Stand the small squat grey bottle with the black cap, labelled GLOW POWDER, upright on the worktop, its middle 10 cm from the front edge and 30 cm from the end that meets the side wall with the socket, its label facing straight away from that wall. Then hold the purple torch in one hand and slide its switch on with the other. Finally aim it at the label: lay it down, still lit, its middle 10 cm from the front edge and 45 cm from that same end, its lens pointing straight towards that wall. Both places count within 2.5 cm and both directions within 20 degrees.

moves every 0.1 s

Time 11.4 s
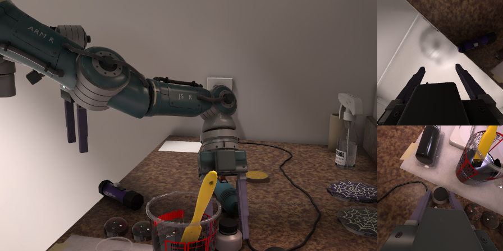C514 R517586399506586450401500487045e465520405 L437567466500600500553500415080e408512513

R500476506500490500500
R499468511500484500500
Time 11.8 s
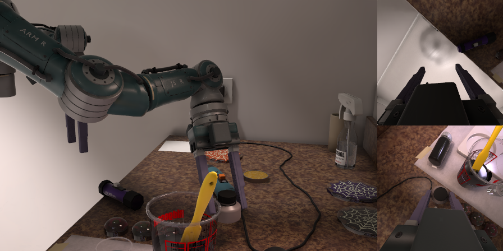C514 R516574404519587454407501463045e464523396 L437567466500600500552500415080e408512513

R494477537500463501500e499501486
R492485544500460501500
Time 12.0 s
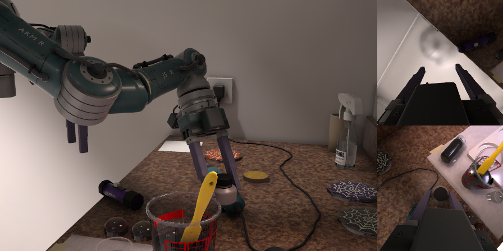C514 R515570412530587460419501441045e463523392 L437567466500600500553500415080e408512513

R491491548500459501500
R491495551500459501500
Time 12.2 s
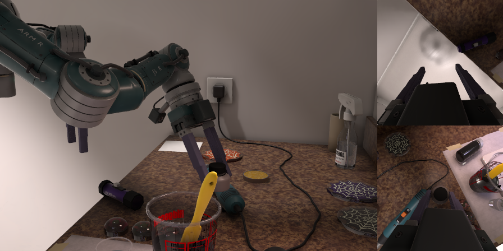C514 R513568421539587469438500422045e463524391 L437567466500600500553500415080e408512513

R490498554500459500500
R488500557500458500500
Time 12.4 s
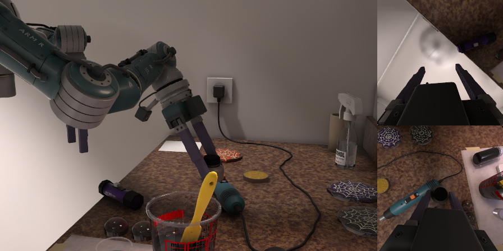C514 R511568431546586480461500408045e462524392 L437567466500600500553500415080e408512513

R487501557500458500500
R487501558501458500500
